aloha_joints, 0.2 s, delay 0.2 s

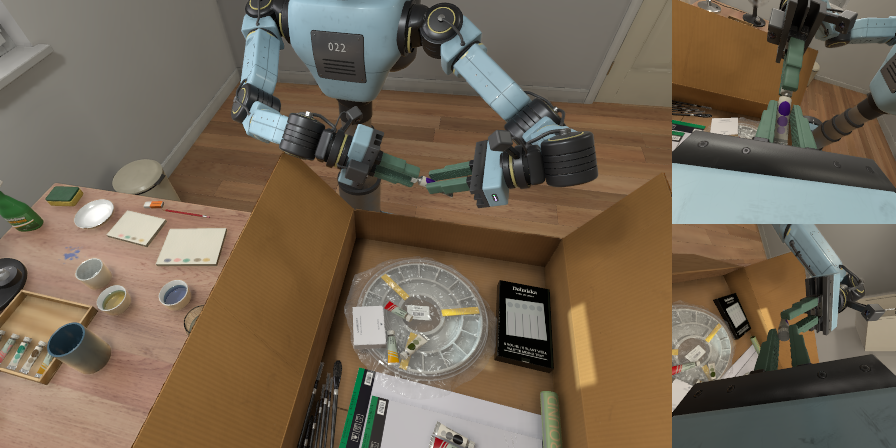R joints 71 -14 -50 57 -85 59 -134, 472 277 401, -12 94 -32, 0 33 95, 16. L joints 53 52 -17 77 -60 102 -55, 469 324 397, 2 -89 -45, -99 -7 9, 20. Torso joints 294. Camera 990 373 906, -57 -28 -77, -35 93 -8
[0.922, 0.907, -0.305, 1.346, -1.041, 1.783, -0.964, 0.18, 1.242, -0.250, -0.869, 0.990, -1.488, 1.024, -2.339, 0.14, 0.294]

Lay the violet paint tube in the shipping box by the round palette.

[0.923, 0.906, -0.305, 1.344, -1.039, 1.786, -0.966, 0.16, 1.242, -0.241, -0.867, 1.002, -1.492, 1.029, -2.863, 0.12, 0.294]
